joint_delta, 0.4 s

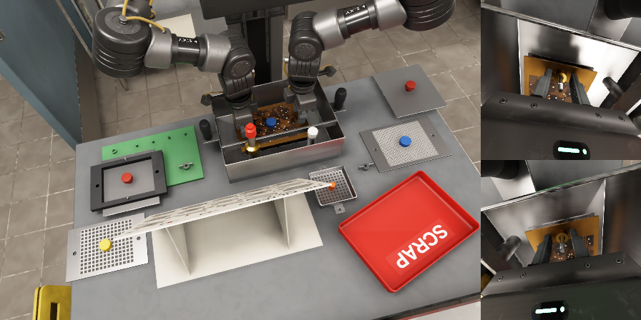R joints 97 15 -117 121 -64 -6 99, 407 -122 47, 0 0 -100, -100 -6 0, 36. L joints 96 4 -113 115 -67 -4 113, 395 47 48, 0 0 -100, 100 6 0, 36. Torso joints 765. Base. Camera 996 -152 865, -51 0 -86, 16 98 -9

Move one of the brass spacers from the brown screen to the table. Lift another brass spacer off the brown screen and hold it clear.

R496499499498501496498464 L495499498495502497495464 B500500500
